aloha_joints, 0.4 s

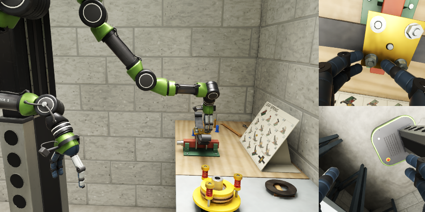R joints -12 -55 137 -26 -51 -136, 194 -233 1017, -1 1 -100, -94 35 1, 103, tips 0 -61 145, 12 59 147, -12 59 147. L joints 20 32 54 -38 -83 -92, 601 481 988, 1 -3 -100, -25 97 -3, 26, tips 0 22 145, 12 -21 147, -12 -22 146. Torso joints 830. Base. Camera 648 -903 1435, -22 95 -23, 97 23 1
[0.355, 0.560, 0.945, -0.665, -1.453, -1.608, 0.21, 0.000, 0.022, 0.145, 0.012, -0.021, 0.147, -0.012, -0.022, 0.146, -0.216, -0.955, 2.392, -0.462, -0.887, -2.369, 0.82, 0.000, -0.061, 0.145, 0.012, 0.059, 0.147, -0.012, 0.059, 0.147, 0.830, 0.000, 0.000, 0.000]

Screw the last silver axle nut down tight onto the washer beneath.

[0.355, 0.617, 0.829, -0.662, -1.531, -1.415, 0.13, 0.000, 0.017, 0.145, 0.012, -0.016, 0.147, -0.012, -0.016, 0.146, -0.217, -0.957, 2.392, -0.463, -0.886, -2.367, 0.82, 0.000, -0.061, 0.145, 0.012, 0.059, 0.146, -0.012, 0.059, 0.146, 0.830, 0.000, 0.000, 0.000]
